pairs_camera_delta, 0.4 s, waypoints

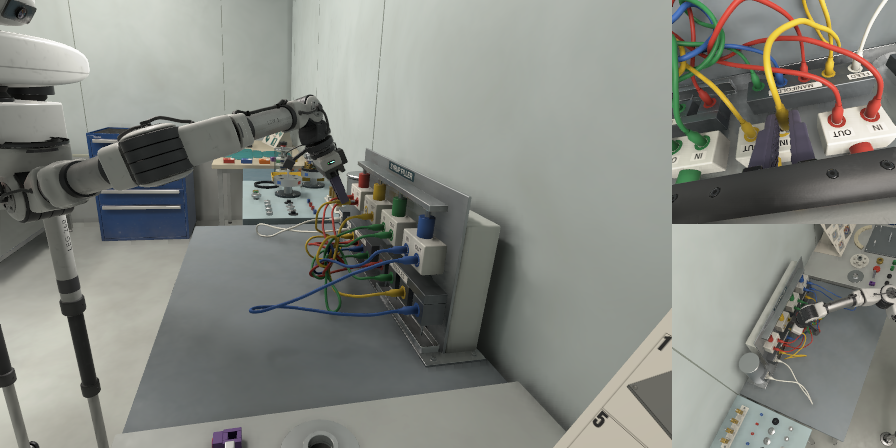R 16 -68 960, 38 83 40, -26 -31 91, 13. Base. Camera 1240, 5 -95 -32

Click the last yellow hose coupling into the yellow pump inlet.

position x=+12 y=+18 z=+4 rotation rx=-0.1 ry=+2.1 rz=+0.7 grip=-13
